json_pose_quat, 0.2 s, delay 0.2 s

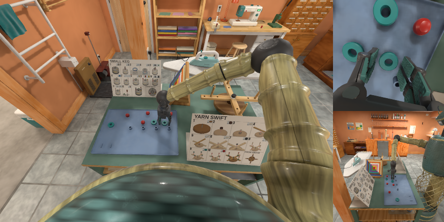R 641 47 833, 0 -1 -100, -5 -100 1, 54. Base. Head 3 50. Camera 127 4 1564, 64 4 -77, 6 -100 0
{"arm": {"position": [0.641, 0.047, 0.833], "rotation": [0.004, 1.000, -0.023, -0.001], "gripper": 0.054}, "base": [0.000, 0.000, 0.000], "head": [0.057, 0.875]}

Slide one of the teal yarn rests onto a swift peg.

{"arm": {"position": [0.641, 0.047, 0.826], "rotation": [0.004, 1.000, -0.023, 0.000]}}
